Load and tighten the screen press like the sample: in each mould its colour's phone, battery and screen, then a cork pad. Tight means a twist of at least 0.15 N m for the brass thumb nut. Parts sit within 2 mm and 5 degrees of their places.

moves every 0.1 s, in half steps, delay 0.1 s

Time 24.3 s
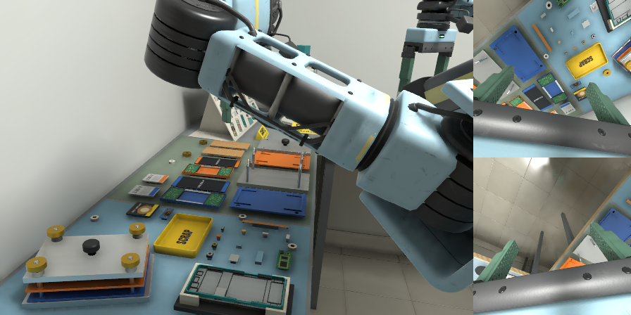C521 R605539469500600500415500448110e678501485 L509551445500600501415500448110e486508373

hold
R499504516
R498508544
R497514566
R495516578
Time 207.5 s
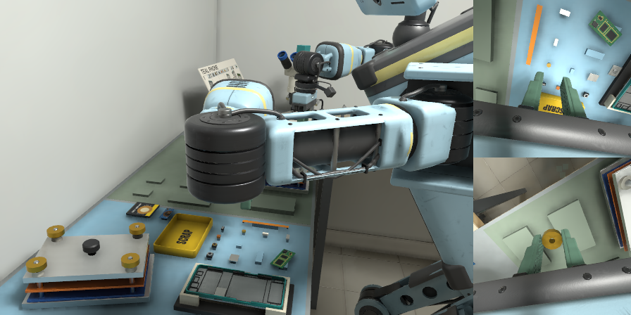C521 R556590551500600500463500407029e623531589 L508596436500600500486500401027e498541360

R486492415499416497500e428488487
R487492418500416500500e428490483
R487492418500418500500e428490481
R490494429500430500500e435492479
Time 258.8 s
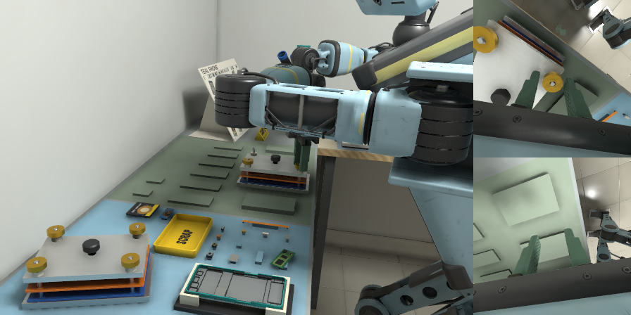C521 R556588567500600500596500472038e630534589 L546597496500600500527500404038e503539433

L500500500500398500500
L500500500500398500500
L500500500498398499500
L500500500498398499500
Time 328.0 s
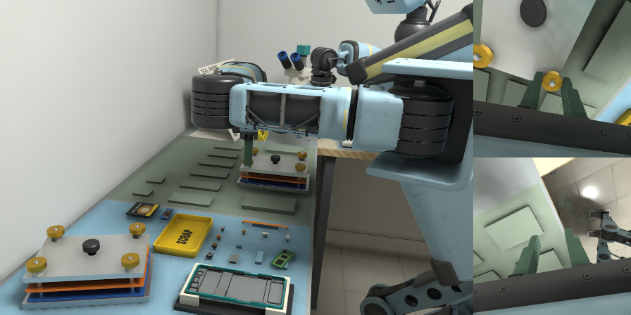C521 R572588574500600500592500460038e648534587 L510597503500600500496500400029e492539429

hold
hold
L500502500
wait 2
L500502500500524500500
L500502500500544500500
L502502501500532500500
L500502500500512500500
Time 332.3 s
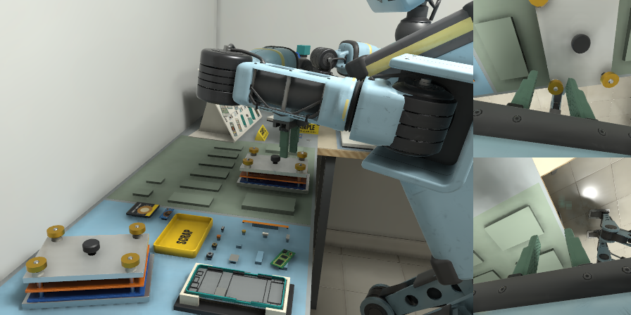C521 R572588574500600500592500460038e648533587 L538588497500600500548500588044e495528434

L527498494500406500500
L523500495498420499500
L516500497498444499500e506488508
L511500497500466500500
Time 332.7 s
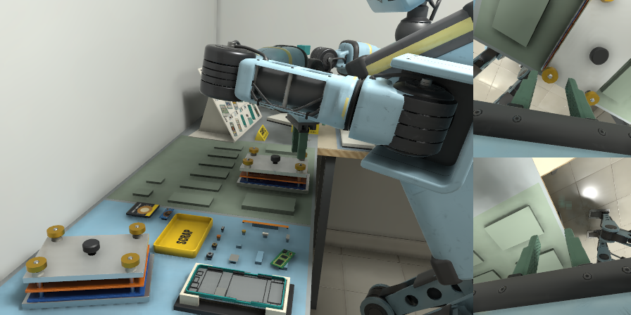C521 R572588574500600500592500460038e648533587 L544588496500600500476500597044e497526437

L504498499500484500500
hold
L500500500
hold
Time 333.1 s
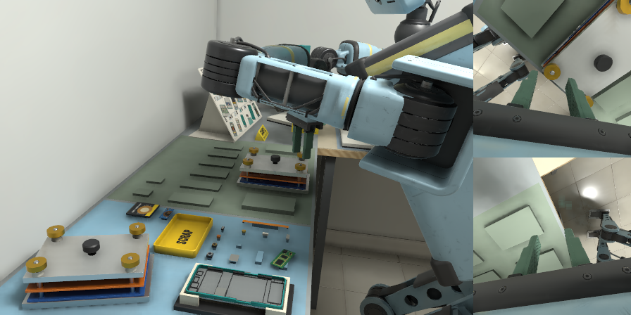C521 R572588574500600500592500460038e648534587 L545588496500600500465500594044e497525437

L500504500
L502524501
L502544501
L502546501
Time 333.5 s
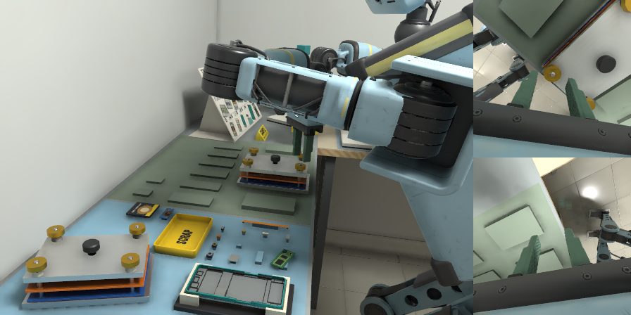C521 R572588574500600500592500460038e648534587 L546591496500600500465501594044e497527437

L499532502
L500516500
hold
hold
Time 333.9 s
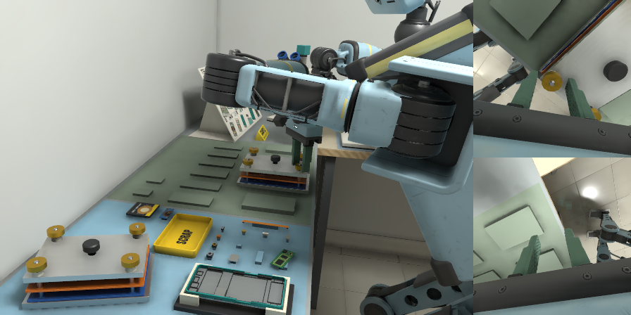C521 R572588574500600500592500460038e648534587 L546597496500600500465501594044e497531438

L500500500500500500473
hold
hold
hold
L500500500500508500500
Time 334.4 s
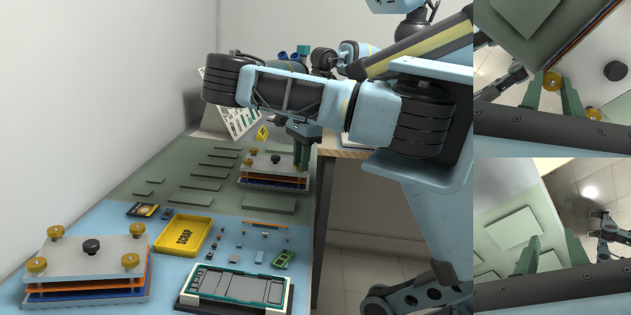C521 R572588574500600500592500460038e648534587 L546597496500600500465500594027e497531438

L500500500500546500500
L500500500502586501500
L500500500503606499500
L500500500501610498500e500500500
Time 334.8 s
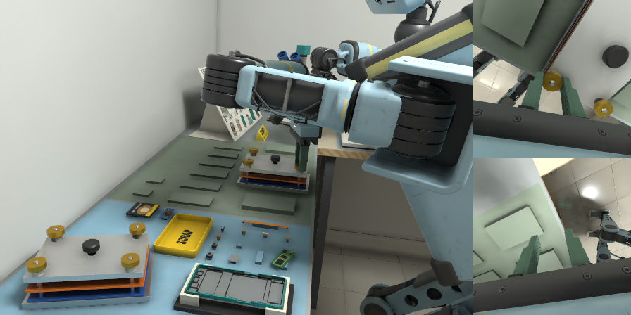C521 R572588574500600500592500460038e648534587 L546597496500600499499501600027e497531438

L500500500503610499500
L499500502503610499500
L499500502503610499500
L499500502503610499500e499500497
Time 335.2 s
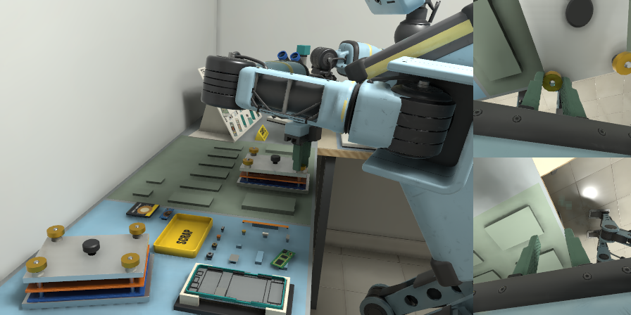C521 R572588574500600500592500460038e648534587 L546597496500600499573501568027e497532438

L499500502501610498500
L499500502501606498500
L501500503501588498500
L501500503501568498500
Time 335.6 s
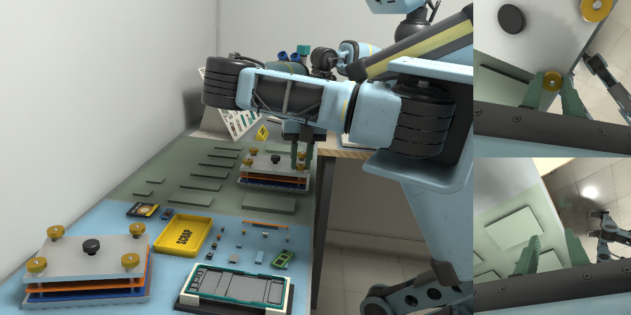C521 R572588574500600500592500460038e648534587 L546598496499600499599501484027e497533438

L501500503501560496500
L501500503501558496500e499498497
L501500503501558498500
L501500503501558498500
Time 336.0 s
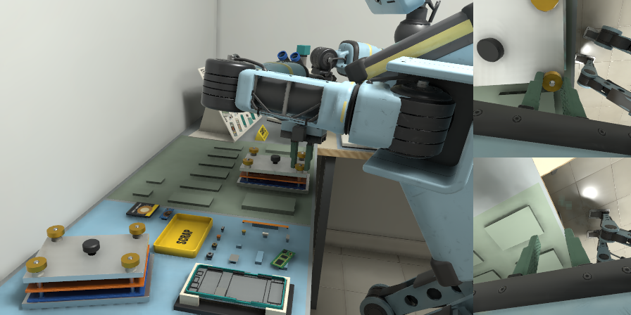C521 R572588574500600500592500460038e648534587 L546598496499600500585500447027e497533438

L502500501501558498500
L502500501501558498500
L502500501501558498500
L502500501501558498500
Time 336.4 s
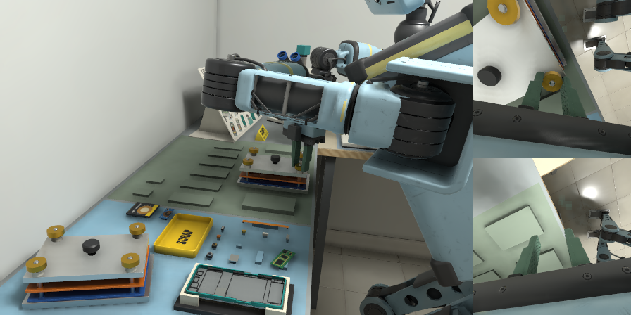C521 R572588574500600500592500460038e648534587 L546598496499600500554500416027e497533438

L502500501501558498500
L502500501501558498500e499498497
L502500501501558498500
L502500501501556498500
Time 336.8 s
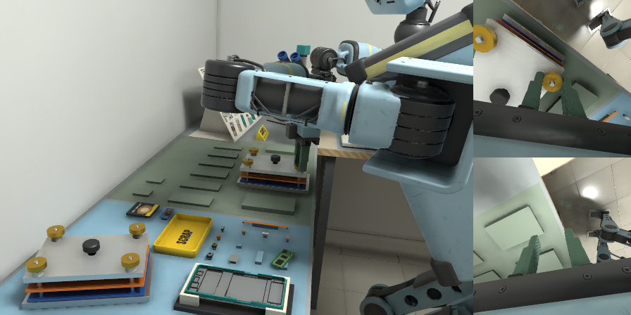C521 R572588574500600500592500460038e648534587 L546598496499600500508500400027e497533438

R500500500 L500500500500496500500
hold
hold
hold
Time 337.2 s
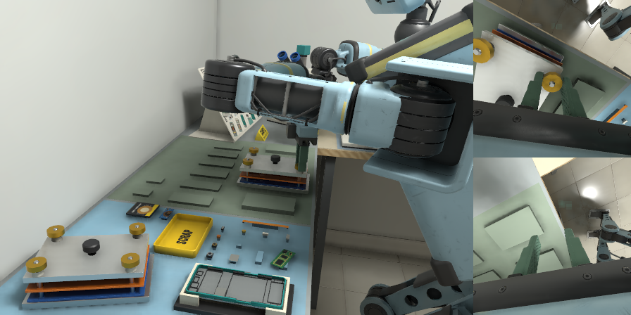C521 R572588574500600500592500460038e648534587 L546598496499600500505500400027e497533438

hold
L500500500500520500500
L500500500500538500500
L500500500500548500500
L500500500500546500500
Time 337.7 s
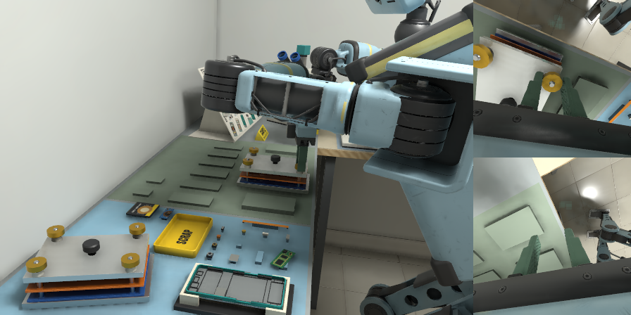C521 R572588574500600500592500460038e648534587 L546598496499600500492500400029e497534438

L500500500500528500500
L500500500500510500500
hold
hold
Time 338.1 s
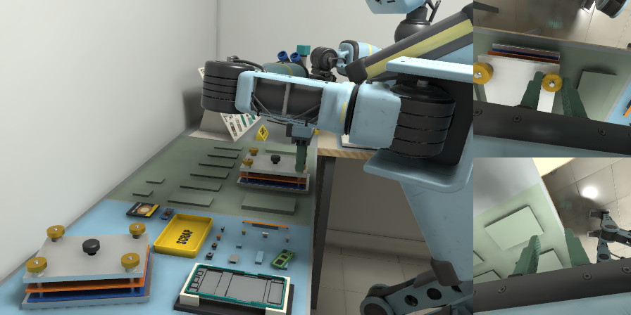C521 R572588574500600500592500460038e648534587 L546598496499600500471500404029e497534438

L500500500500502500510
L500500500500502500509
hold
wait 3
L502472507500498500500
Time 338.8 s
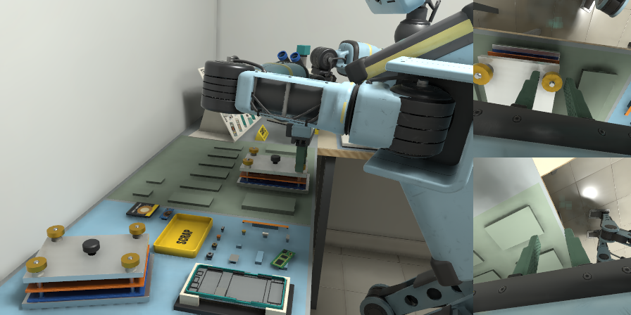C521 R572588574500600500592500460038e648534587 L546598496499600500470500405038e497534438

L502448513500490500506e506464506
L503456518500456500500
L503478516500416500500
L503492516500398500500
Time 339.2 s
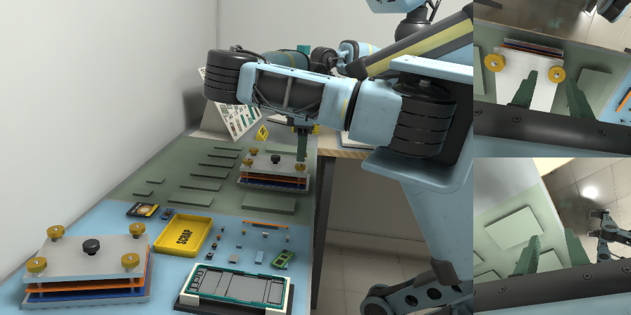C521 R572588574500600500592500460038e648533587 L546590498499600500485500401044e498529439

L502496520500396500500
L505498523500396500500e515484520
L505498523497396501500e515486520
L505498523499396502500e515490520
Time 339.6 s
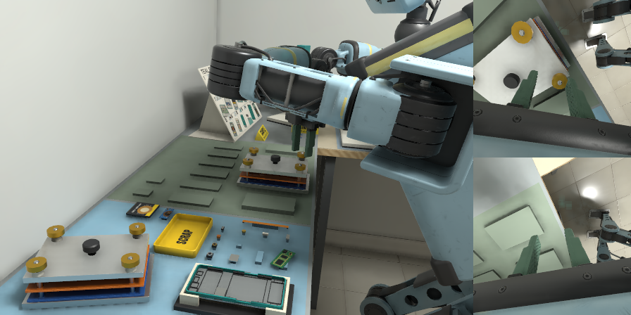C521 R572588574500600500592500460038e648533587 L547589503500600500559500419044e500527442

L505500523500396500500e513490517
L505500525500396500500
L505498525500396500500
L505498525500394500500
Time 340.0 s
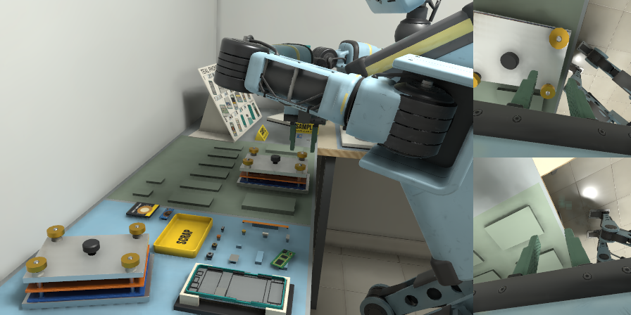C521 R572588574500600500592500460038e648533587 L548588508500600499599500485044e504524446

L505500525499394502500
L505500525499396502500
L506500525500396500500
L505500523500396500500
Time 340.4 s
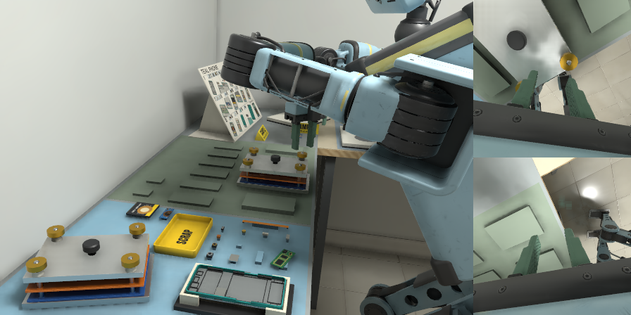C521 R572588574500600500592500460038e648533587 L549588513500600499579500561044e507523450

L505500523499398502500e520484517
L503498522499406502500e518482514
L505498518500420500500e515486511
L502500513500444500500e510492508
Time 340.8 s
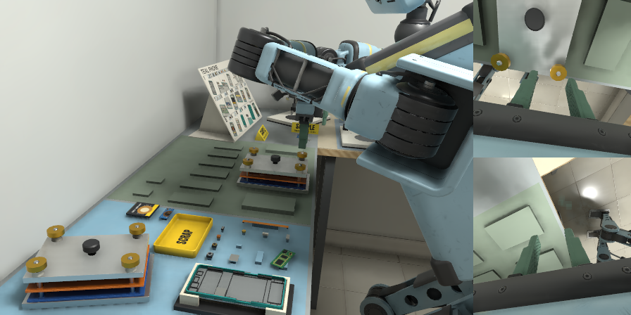C521 R572588574500600500592500460038e648533587 L550588518500600499516501599044e511520454

L501500509500466500500e505498504
L501500504500484500500
hold
hold
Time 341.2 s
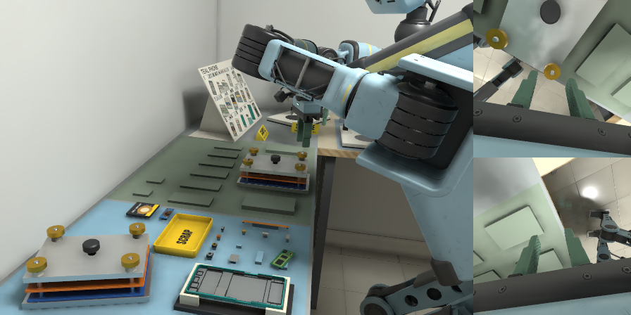C521 R572588574500600500592500460038e648534587 L551588520500600500486500599044e513519455

hold
L500524500
L502546501
L502544501
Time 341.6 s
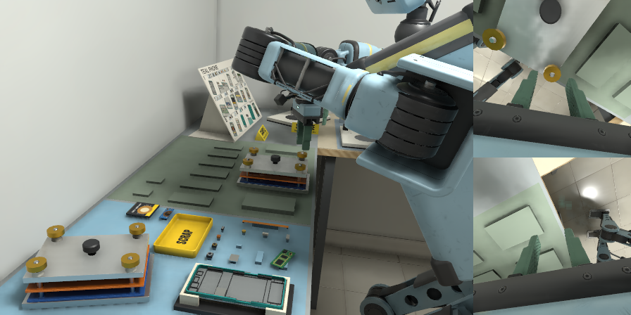C521 R572588574500600500592500460038e648534587 L551593520500600499486501599044e513522456

L499532502
L500516500
hold
L500500500
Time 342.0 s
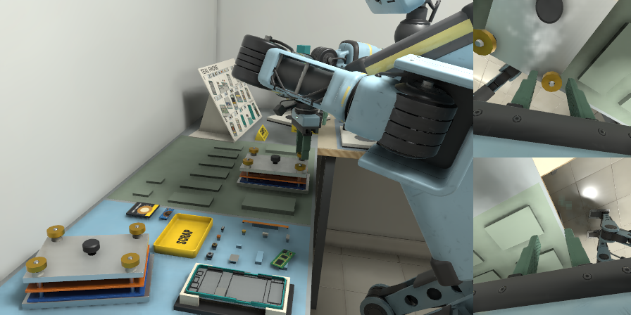C521 R572588574500600500592500460038e648534587 L551597521500600500486501599044e513524457

L500500500500500500472
hold
hold
hold
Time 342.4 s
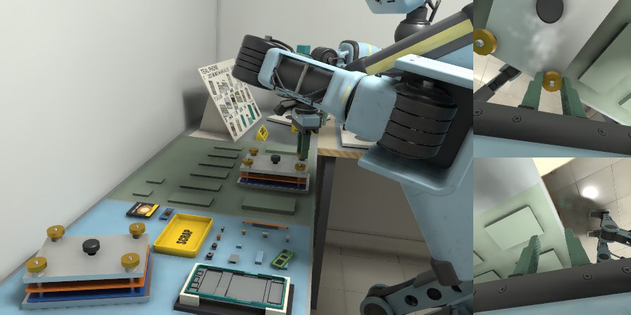C521 R572588574500600500592500460038e648533587 L551597520500600499486501599027e513524457

L500500500502508501500
L500500500502546501500
L500500500500586500500
L500500500500606500500
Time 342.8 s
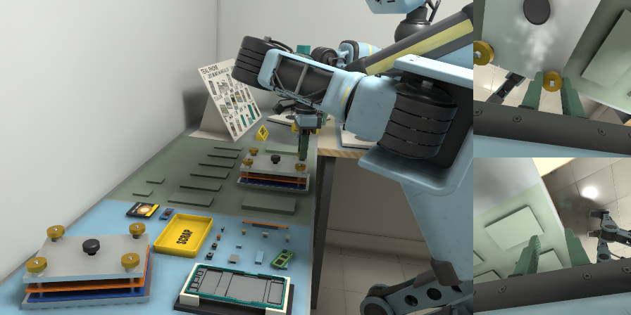C521 R572588574500600500592500460038e648534587 L551597520500600500510500599027e512525457

L500500500501610498500
L500500500501610498500
L500500500503610499500
L500500500503610499500
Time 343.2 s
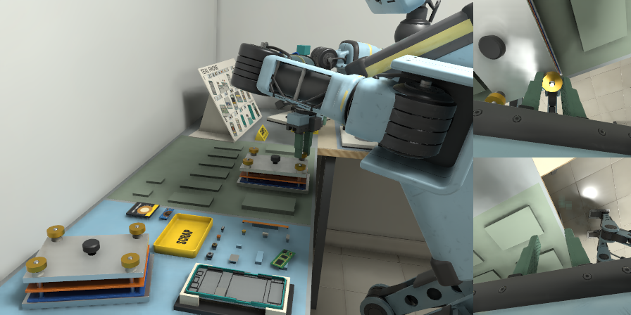C521 R572588574500600500592500460038e648534587 L551597520500600499580501560027e512528456

L500500500501610498500e497504497
L499500502501610498500
L499500502501610498500
L500500500501610498500
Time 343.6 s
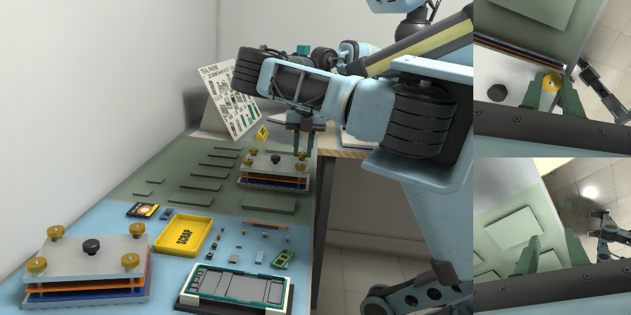C521 R572588574500600500592500460038e648533587 L551597520499600500596501471027e511530456

L500500500501604498500
L500500500501572498500
L500500500501538498500
L500500500499522497500
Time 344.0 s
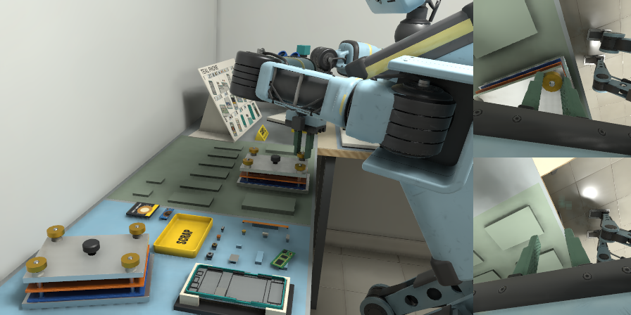C521 R572588574500600500592500460038e648533587 L551597520499600500568501427027e511531456

L500500500499520497500
L500500500501520498500
L500500500500518500500
L500500500500518500500
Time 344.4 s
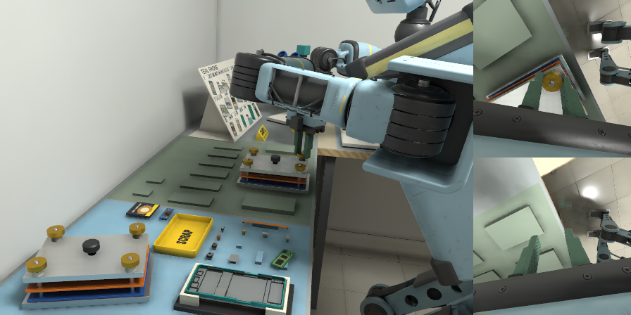C521 R572588574500600500592500460038e648533587 L551598520500600500556500417027e511532456

L499500502500520500500
L499500502500520500500
L500500500500518500500
L500500500500518500500
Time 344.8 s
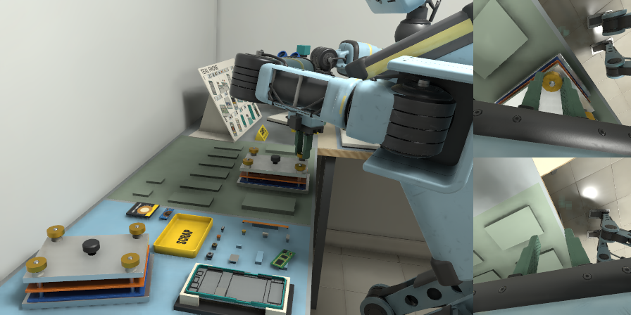C521 R572588574500600500592500460038e648533587 L551598520500600500544500410027e511532456

L500500500500522500500
L500500500500536500500
L499500502500548500500
L499500502500554500500
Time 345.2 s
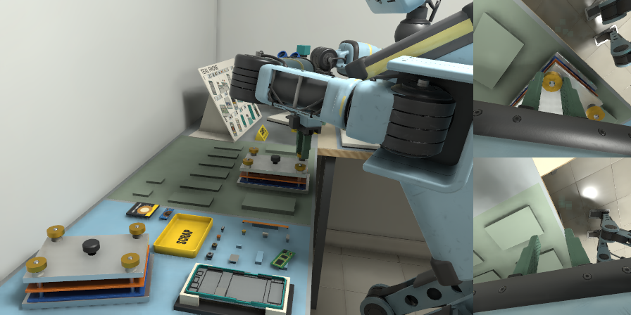C521 R572588574500600500592500460038e648533587 L551598520500600500523500403027e511533456

L500500500500556500500
L500500500500556500500
L500500500500488500500
hold
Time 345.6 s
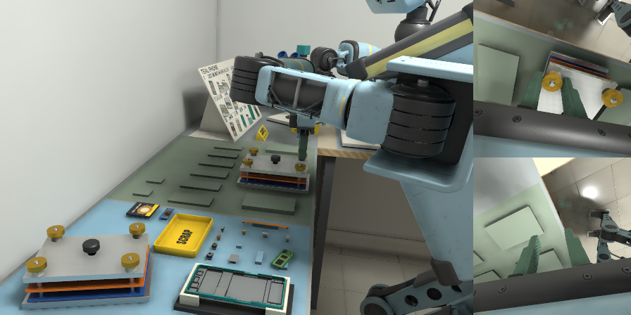C521 R572588574500600500592500460038e648533587 L551598520500600500498500400029e511533456

hold
hold
hold
L500500500500520500500
L500500500500540500500
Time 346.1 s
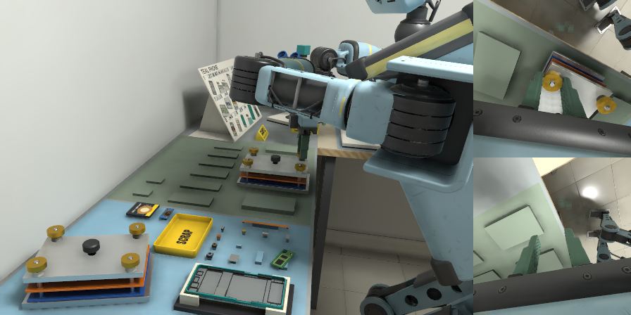C521 R572588574500600500592500460038e648533587 L551598520500600500499500400028e511533456

L500500500500550500500
L500500500500546500500
L500500500500528500500
hold
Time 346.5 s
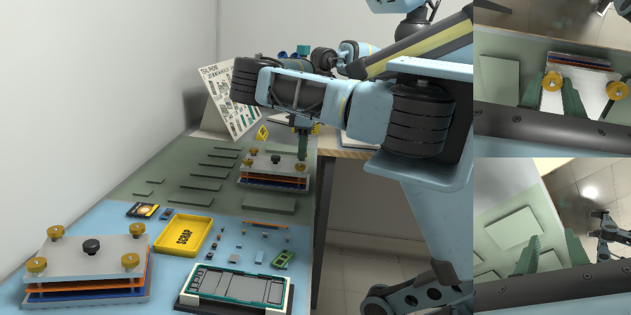C521 R572588574500600500592500460038e648533587 L551598520500600500471500404029e510534456

hold
L500500500500502500510
L500500500500502500509
hold
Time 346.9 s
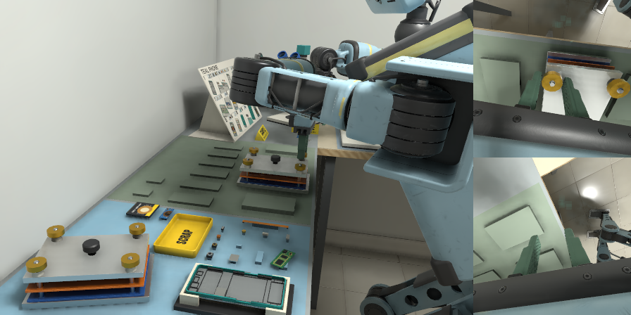C521 R572588574500600500592500460038e648533587 L551598520500600500469500405039e510534456

hold
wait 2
L499474496
L500450487500500500522
L498450468
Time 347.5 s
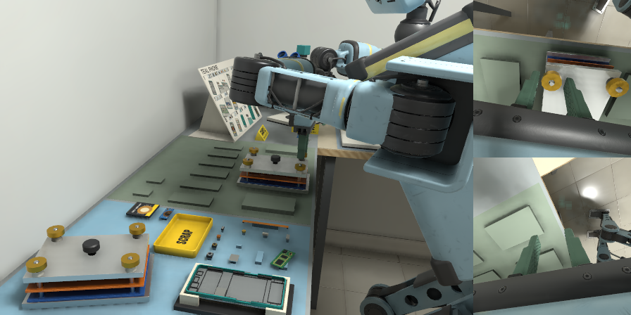C521 R572588574500600500592500460038e648533587 L550594520500600500469500405038e510531455

L493464443
L491474424
L491480413e459478440
L491484406
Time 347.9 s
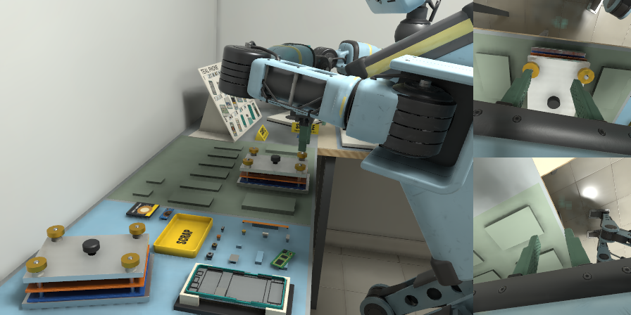C521 R572588574500600500592500460038e648533587 L550587509499600501469500405060e504528447

L491484406498500499500
L493484407
L492484409
L493486420
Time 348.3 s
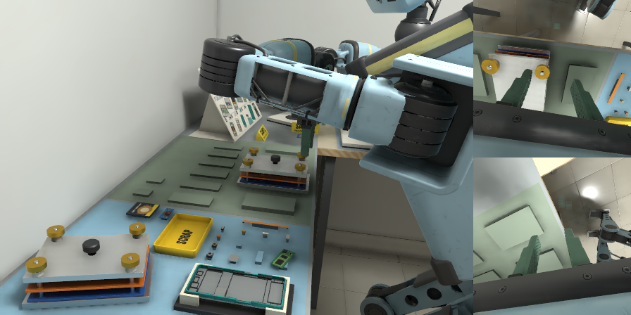C521 R572588574500600500592500460038e648533587 L548583488500600501469501405060e495524432

L493490437
L497494465e491488470
L499498489e499490491
L500500500498500499500
